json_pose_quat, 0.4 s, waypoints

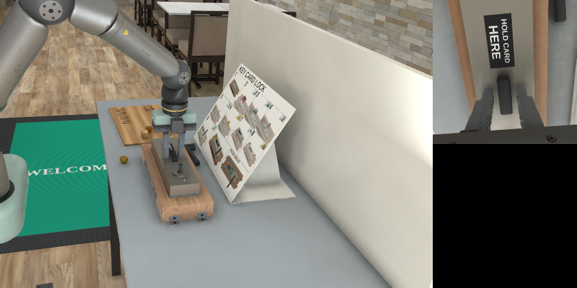R 529 30 96, 0 1 -100, 100 0 0, 27. Base. Camera 284 -1063 656, 29 86 -43, 95 -29 6
{"arm": {"position": [0.529, 0.030, 0.096], "rotation": [0.005, -0.708, -0.706, -0.005], "gripper": 0.027}, "base": [0.000, 0.000, 0.000]}

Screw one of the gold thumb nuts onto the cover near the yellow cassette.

{"arm": {"position": [0.490, 0.077, 0.147], "rotation": [0.004, -0.676, -0.737, -0.004], "gripper": 0.042}}
